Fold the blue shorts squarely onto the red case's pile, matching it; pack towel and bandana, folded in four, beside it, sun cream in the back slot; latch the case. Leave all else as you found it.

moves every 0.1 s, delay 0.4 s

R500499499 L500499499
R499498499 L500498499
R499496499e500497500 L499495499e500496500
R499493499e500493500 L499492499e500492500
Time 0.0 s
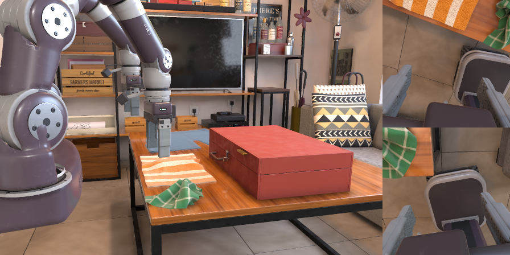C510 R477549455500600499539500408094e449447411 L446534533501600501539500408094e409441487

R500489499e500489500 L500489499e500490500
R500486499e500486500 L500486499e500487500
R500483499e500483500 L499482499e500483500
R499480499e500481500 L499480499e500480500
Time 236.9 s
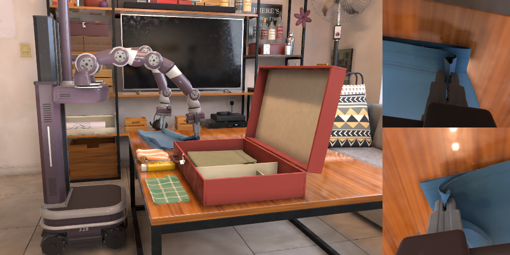C510 R508588679511599502404511473003e449485665 L453591767489599497597512522007e426473760

R502508503500498498500 L499504500498502507500
R501508503500498499500 L499504500498501507500
R502508503500498499500 L499504501498501507500
R502507503500498499500 L498503500498501506500
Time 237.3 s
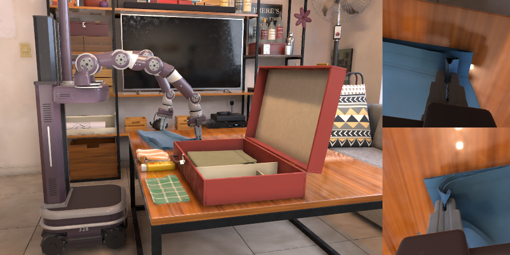C510 R510592682514599503406514469003e449492667 L453594768479598495595521521007e428478760

R500504502 L499501500499501503500
hold
hold
L499500500
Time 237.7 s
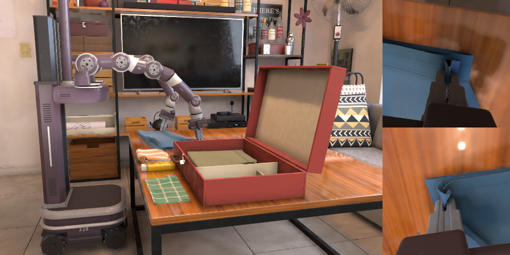C510 R512596683515599503407515466003e449497667 L452596768468595493593532518007e429486760

R499501499500499500510 L499500500500500500506
R499500499500499500509
R500499500500500500511 L500498500500500500513
R500498500 L500497500
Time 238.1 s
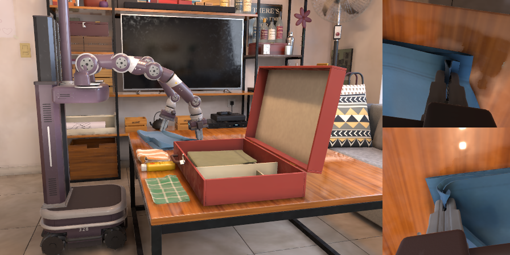C510 R512596684515599503407516465003e449498668 L452596768467594492593534517007e429488760

R500498500 L500497500
R504497501500500498500 L504498501501500497500
R508497503501500495500 L510499502502500494500
R511497504502500493500 L513499502502500493500
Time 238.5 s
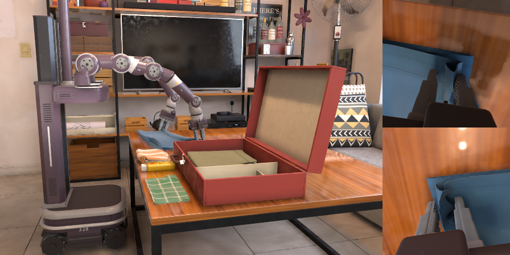C510 R512597684515599504408516465024e449499667 L452596768467594492592534517026e429488760

R511497504502500492500 L514499503502500492500
R511497503502500492500 L514499503502500491500
R511497503502500492503 L514498503502500491503
R506491503501500494500 L511491502502499492500
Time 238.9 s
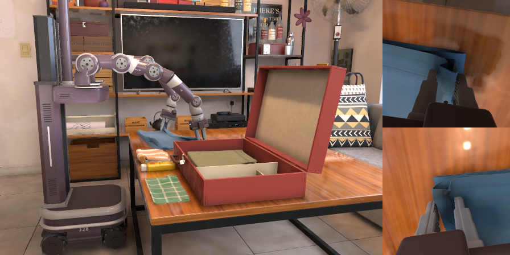C510 R515596685520598504409520465024e449499668 L455595769472596494594529518026e429487760

R500481502501500498503 L506481500502498493500
R497474501 L503475498502498493500
R497473500500500500500 L503474497502498493500
R497481500 L502482498
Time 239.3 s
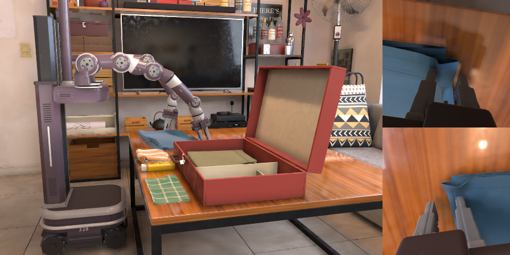C510 R520595686531595507411531466027e449499668 L462595770484599497597516518029e429485760

L500493499500499499500
hold
hold
L499499500
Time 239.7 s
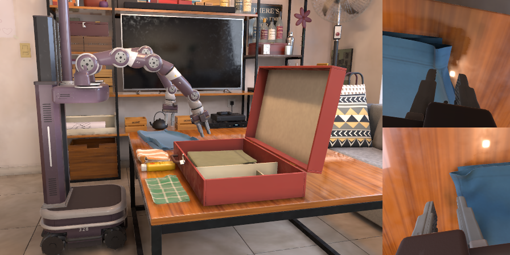C510 R519585687532594507412533466030e449488668 L464585769495600499597505522029e427473759

hold
hold
R494493500498495501504 L495491491500507499505
R488488500497490502508 L490483483500514499509
R486486500496488503500 L488479480500516499500
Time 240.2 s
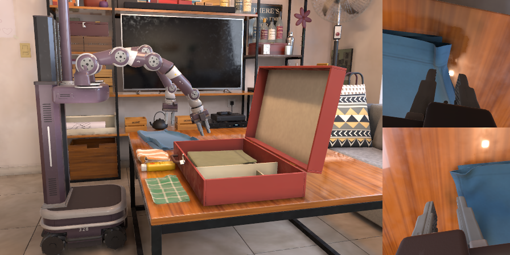C510 R519585687532595507412532466030e448487668 L464584769495600499597505522029e427471759

R486487500496488504504 L488479479500516499504
R486487500496488503500 L489480479499516499500
R486487500496488503504 L489480480499516499504
R486486500496489504500 L488480480500516499500
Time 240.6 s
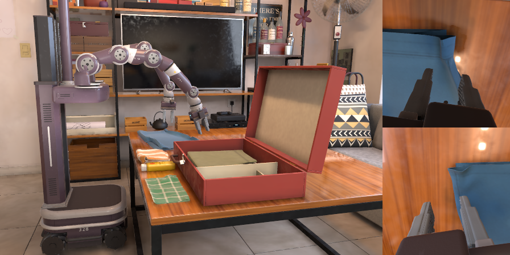C510 R516581687529595507415529456038e448483668 L461580764496600500600504509038e426466757

R486487500496489504504 L488480480500516499504
R486487500496488503500 L488480480499516499500
R486487500496487503504 L488481479499516499504
R485488500496486502500 L487483478500517500500
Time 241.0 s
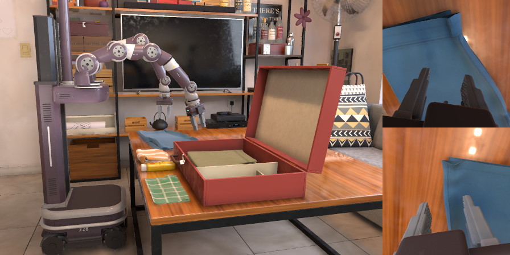C510 R510576687523597506423522440046e446476669 L456571756498600500599502485046e422456751

R484489500496484500504 L487485476500517500504
R484489501497483500500 L487486475499517500500
R484490501497483500505 L486487475499518501505
R485490500497483500500 L486487475500518501500
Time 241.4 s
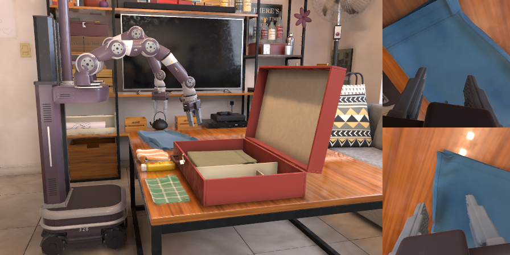C510 R504571687518598504435515425054e444469669 L451563747500600500592500461054e417446745

R484490500497483500504 L486487475500518501504
R484489501497483499500 L486486475499518500500
R485489501497482499504 L486486476499517500504
R484489500497482500500 L486487476500517501500
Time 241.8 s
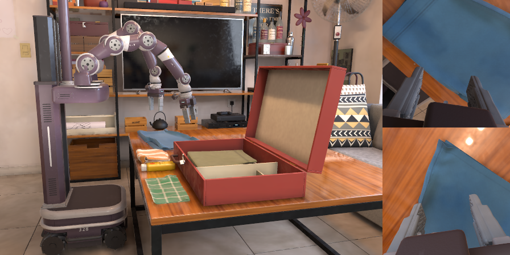C510 R498566688517598504457511410063e441462670 L445557736500600500578500437063e412440738

R484490500497483500504 L487487475500518501505
R485490500496483499500 L487486475499518500500
R485489501496483499505 L486486475499517500504
R484489501497483500500 L486487475499517501500
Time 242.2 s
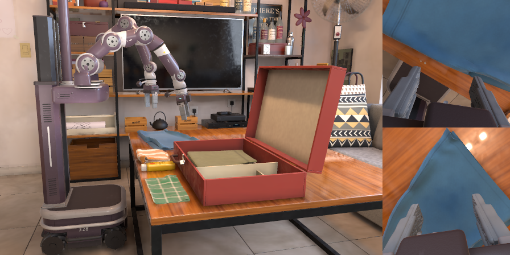C510 R491562688517598504483507402071e437455670 L439552725501600500558500419071e406434731

R485490500497484500500 L487488477500517501500
R491494500498490500500 L493492486500511500500
L497497495
hold
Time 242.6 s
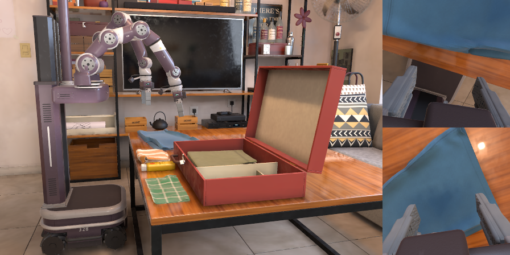C510 R484558688518598504510502401080e433449670 L433546714501600500534500406080e400429725

hold
hold
hold
hold
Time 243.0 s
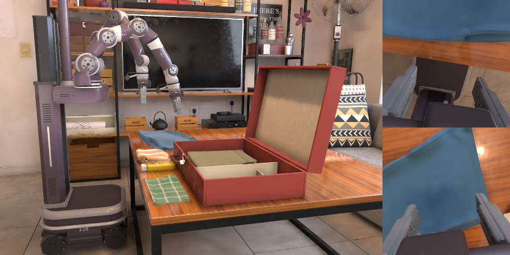C510 R481556688517598504522500403080e430446670 L430543709500600501522500402080e396427722

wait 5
R505509511500499502500 L507514496500499499500
R510520522499498505500 L514530491500498498500
R513525527498497506500 L517536490501497497500
R512524527498497506500 L517535490501497496500
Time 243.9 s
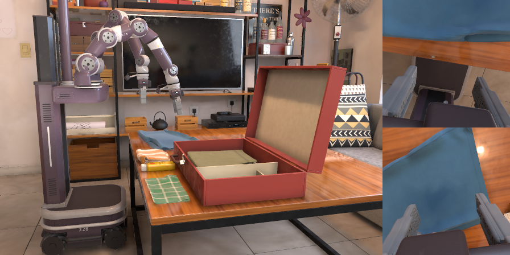C510 R481556688517598504522500402080e430446670 L430543709500600500522500402080e396427722

R511523526499497505500 L516534490500497496500
R511524525499497505500e507523508 L516535490500498496500e490551501
R507527523 L516538493
R501533522 L514547496
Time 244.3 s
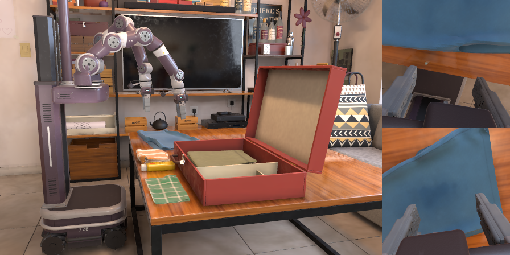C510 R486564697509600502525499403080e436456675 L437556705503600501525501403080e404435718

R500533519 L513549498
R499529516 L513540498
R499518510 L507524499
Re498510500 Le499512500
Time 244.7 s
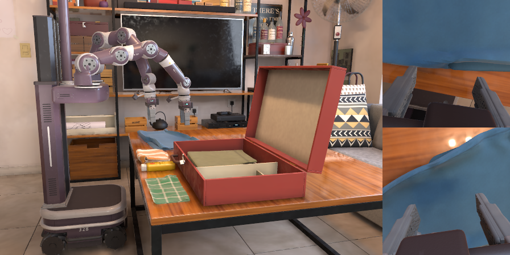C510 R490576708503600500528499404080e442471683 L444571702506600502528500404080e407451715

L500499500500499499500
hold
L499500500
R500501500 L499502500
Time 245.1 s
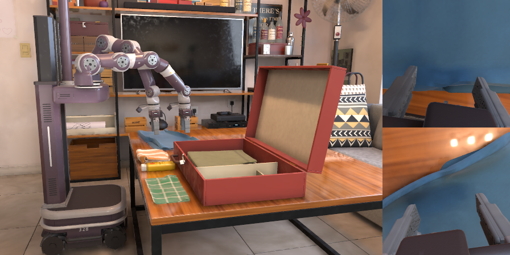C510 R491586713503600500528500404080e442484687 L449586701506600502527500404080e413468713

R499507500 L499508500
R499515500 L499515500
R499519500e501513500 L500518500e498521501
R499518500 L500518500
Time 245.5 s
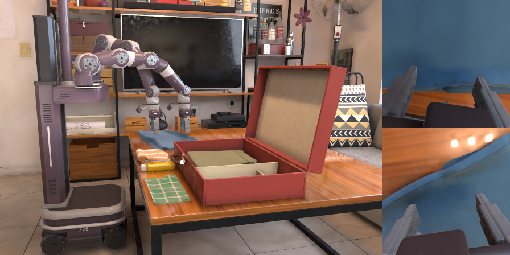C510 R491586713503600501528500404080e441485686 L449586701507600502528500404080e412469714

R499514499 L499513500
R500509499 L499509500
R499506500 L499506500
R499506500 L499506500
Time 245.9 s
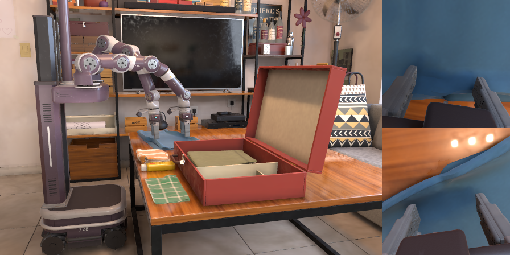C510 R491593713503600501528500404080e442490687 L449592701506600502528500404080e412474713

Re500506500 Le495508502
R499500500
hold
R499499500e499505499
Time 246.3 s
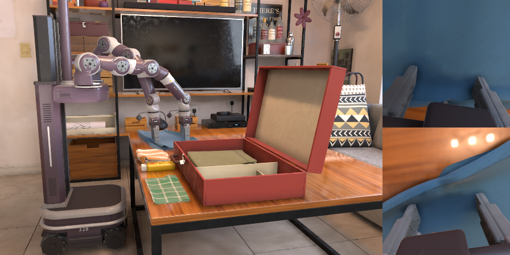C510 R490597713503600501528500404080e442495687 L449597701507600502528500404080e413479713

hold
hold
hold
R499500500 L499501500
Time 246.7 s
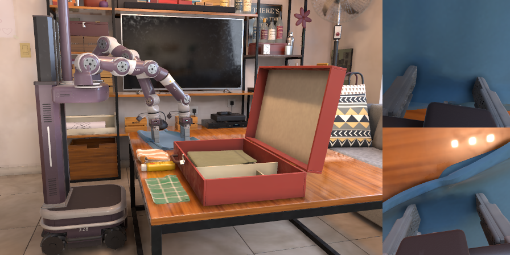C510 R491598713503600501528500404080e442496687 L449597701507600502528500404080e411481714

R499502500 L500503500
hold
L499500500
hold
hold
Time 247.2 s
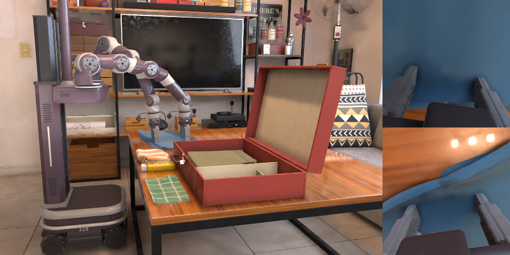C510 R491598713503600501528500404080e441497687 L449598701507600502528500404080e411481714

R499501500 L500501500
R499502500500500500490 L499502500500500500490
hold
hold
hold
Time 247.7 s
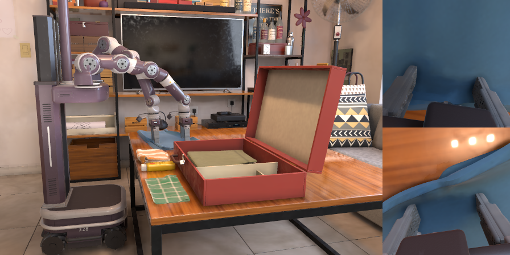C510 R491598713503600501528500404080e441498687 L449598701507600502528500404080e412482714

R499501499500500500490 L499501500500500500490
R499501499500500500490 L499501500500500500490
hold
R499501500500500500490 L499501501501500500490
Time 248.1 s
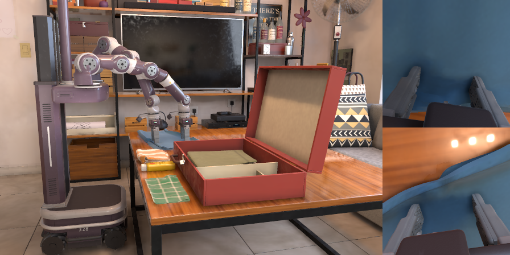C510 R491599713503600501528500404071e441498687 L449598701507600502528500404070e412482714

R499501500500500500490 L499501501501500500490
hold
R499501499
R499501499500500500490 L499501500500500500490
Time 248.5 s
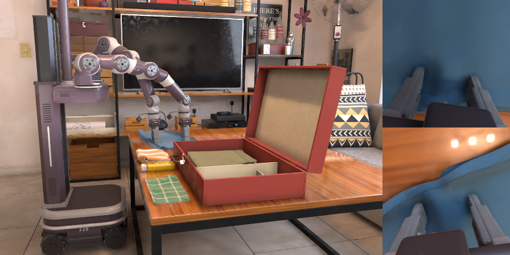C510 R491599713503600501528500404061e441498686 L449598701507600502528500404051e412482714

R499501499500500500490 L499501500500500500490
hold
R499501500 L499501501500500500503
R499501500500500500490 L499501500500500500490
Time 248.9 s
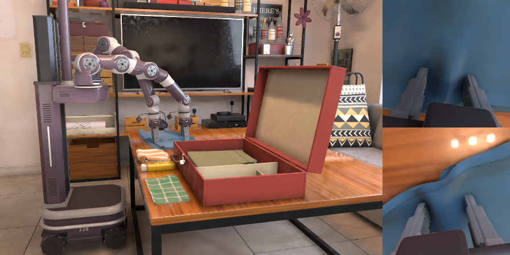C510 R491599713503600501528500404052e441498686 L449598701507600502528500404051e412482714

R499501500500500500490 L499501500500500500490
R499501499500500500503
hold
hold
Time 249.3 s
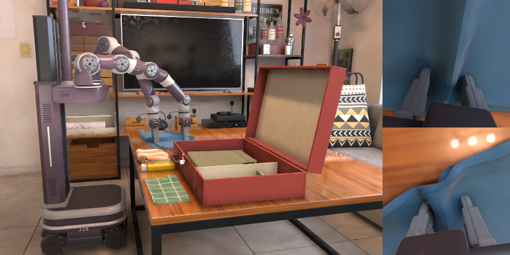C510 R491599713503600501528500404033e441498686 L449598701507600502528500404044e412482714

R499501500500500500490 L499501500500500500490
L499501500500500500490
hold
hold
R499501499500500500490 L499501501501500500490
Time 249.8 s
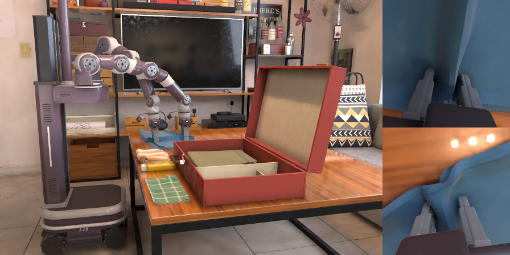C510 R491599713503600501528500404035e441498686 L449598701507600502528500404034e412482714

R499501499500500500490 L499501501501500500490
R499501499 L499501500500500500500
hold
R499501500500500500491 L499501500500500500492
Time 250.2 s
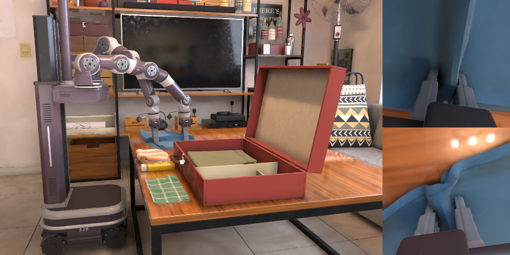C510 R491599713503600501528500404026e441498686 L449598701507600501528500404025e412482714

hold
R499501499
hold
R499502499500500500494 L499502500500500500494
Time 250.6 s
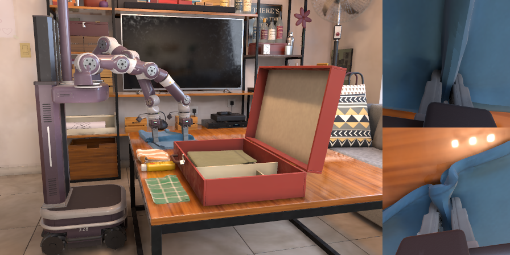C510 R491599713503600501528500404017e441498686 L449598701507600502528500404016e412482714

L499502500500500500494
hold
hold
hold
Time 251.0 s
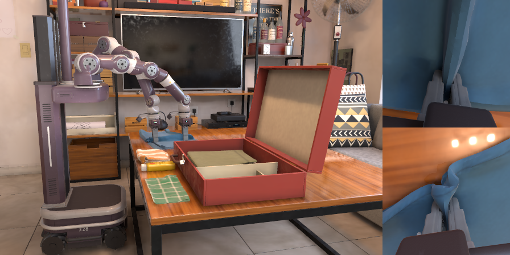C510 R491599713503600501528500404011e441498686 L449598701507600502528500404012e412482714

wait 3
R500492499 L499492500
R500483499 L499483500
R500477500 L499478500
R499475500 L499476501500501500500
R499471499500502500500 L498472502500503500500
R498466498500505500500 L497468503500504501500
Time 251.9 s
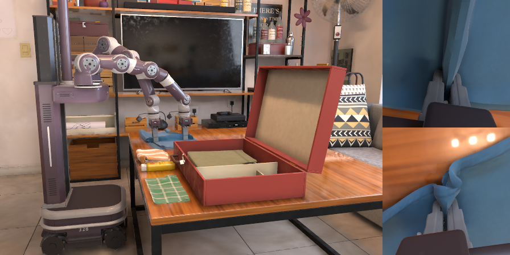C510 R491598713503600501528500404008e441497686 L449597701507600502528500404011e411481714

R498464497500506500500 L497465504500505501500
R498464496500505500500 L496465505500505501500
R498464496500505500500 L496466505500505501500
R498463497499506500500 L496466505501506501500
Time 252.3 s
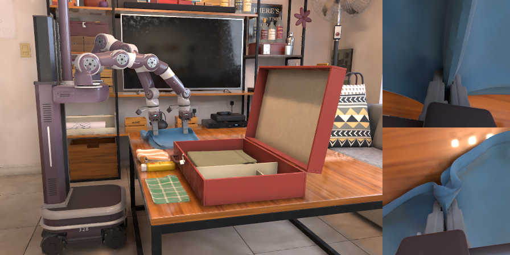C510 R490585713503600501526500403007e441482686 L448585702507600501525499403011e408468716

R498464497499506500500 L496465505501506501500
R498466497500505500500 L497467504500505501500
R499478498 L498480503
R499492499
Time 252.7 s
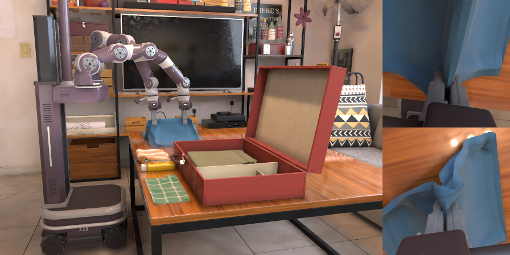C510 R490572712504600501519501402007e440472685 L447572704507600501519499402011e404459718

L500499500
R500498500500501500500
R499498500
hold
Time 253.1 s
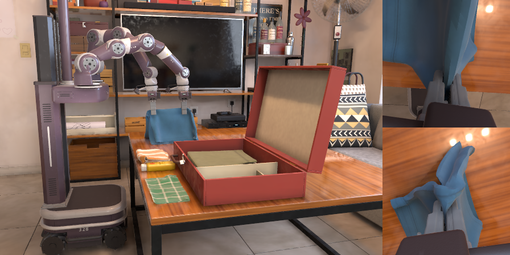C510 R489560710504600501512500401007e437462683 L446559705506600500512500401011e400450721

hold
hold
hold
hold
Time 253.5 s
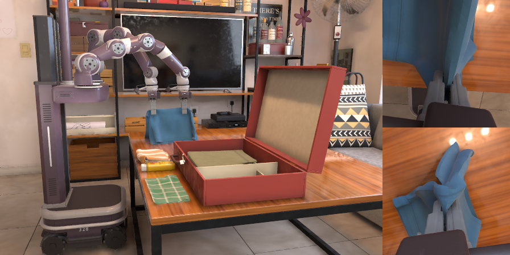C510 R489560710504600501511500401007e437462683 L446559705506600501512500401011e400450721

R498489496500505500500 L498490504500506500500
R496480493500511500500 L497481509500511500500
R494477492500513501500 L495477510500512500500
R494478491500512501500 L495478510500512501500
R495478491500512501500 L496478511500513501500
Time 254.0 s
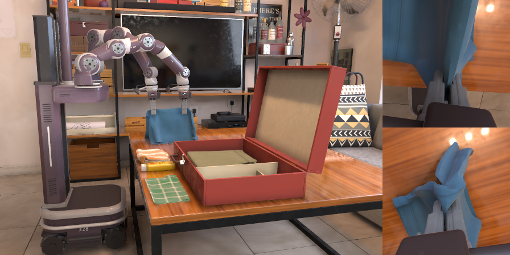C510 R489560710504600501511500401007e437462683 L446559705506600501512500401011e400450721

R496478492500513500500 L496479511501513501500
R495477492499513500500 L496479510501512501500
R494478491499512501500 L497478510500512501500
R491481492500513501500 L497481510500513501500
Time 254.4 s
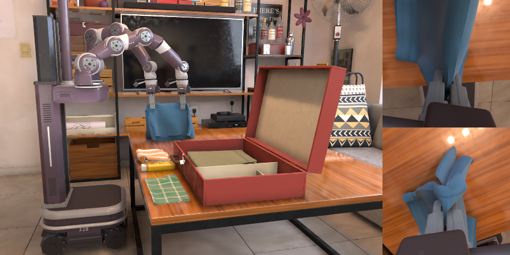C510 R487551707503600500494500400007e435454680 L444551710506600499494499400011e395443725

R489485492500514501500 L498485511501514501500
R488486492500515501500 L499487511501515501500
R488487492500515500500 L499487511501514501500
R488487492500514500500 L498487510501514501500
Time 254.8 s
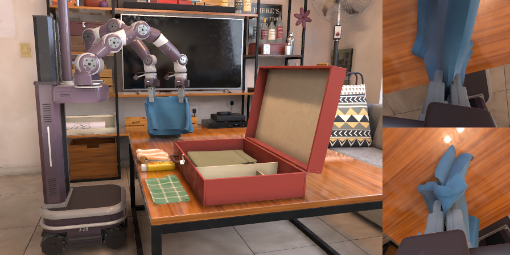C510 R485542703503600499475500403007e432447678 L443541714505600498475500403011e391437728

R487486492500514501500 L499487510500514501500
R487486492500515501500 L499487511500514501500
R488486492500515500500 L499487511501515500500
R488486492500514500500e493493497 L498487511501515500500e498491504
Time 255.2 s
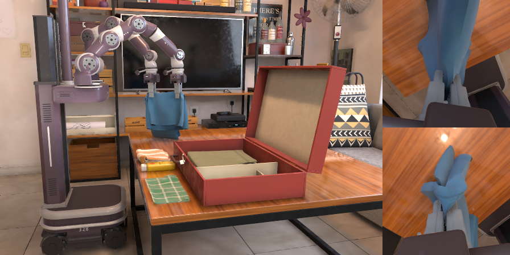C510 R480536700502600499454500411007e427440675 L443535719503600498455500411011e388434731

R487487492500514501500e489491493 L498487510501514501500e501490504
R486490493500514501500 L501490508501514501500
R486492494500514501500 L502493506501514501500
R486494495500514500500 L503494505500513500500
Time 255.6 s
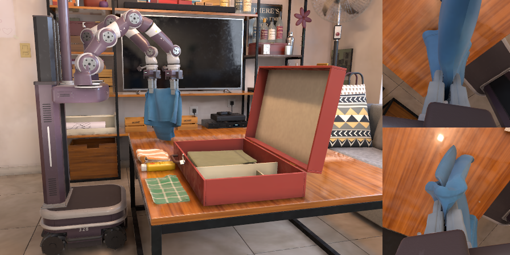C510 R475530696502600499434500425007e421433671 L443529725502600498433500425011e386431734

R485495495501514500500 L503495505500513500500
R485494495501513501500 L503495505501513500500
R485494495500513501500 L504495505501513500500
R485494496500514501500e495497498 L504494505501513500500e505496501
